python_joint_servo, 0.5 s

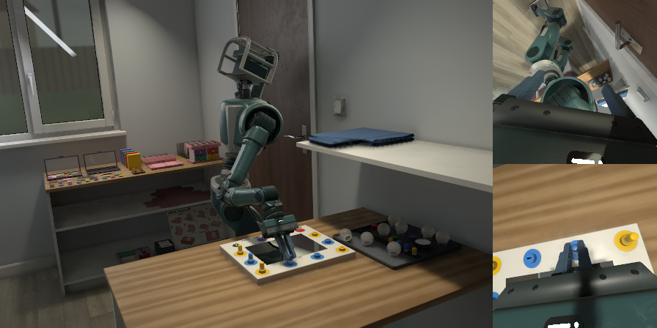R joints -35 16 81 98 -146 64 5, 20 -742 53, 18 -61 -77, -96 -29 1, 12. L joints 153 -6 76 125 20 104 126, 101 362 418, 14 -57 -81, 84 -37 40, 110. Torso joints 382. Base. Camera -273 -1961 618, 14 97 -21, 99 -15 -6
right.servo_j([-0.606, 0.286, 1.416, 1.702, -2.542, 1.126, 0.082])
right.gripper.move(0.012)
left.servo_j([2.668, -0.105, 1.327, 2.188, 0.344, 1.824, 2.192])
left.gripper.move(0.110)
torso.move(0.382)
base.move(0.000, 0.000, 0.000)

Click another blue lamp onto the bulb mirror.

right.servo_j([-0.605, 0.286, 1.415, 1.702, -2.543, 1.124, 0.082])
right.gripper.move(0.022)
left.servo_j([2.668, -0.104, 1.328, 2.190, 0.345, 1.822, 2.192])
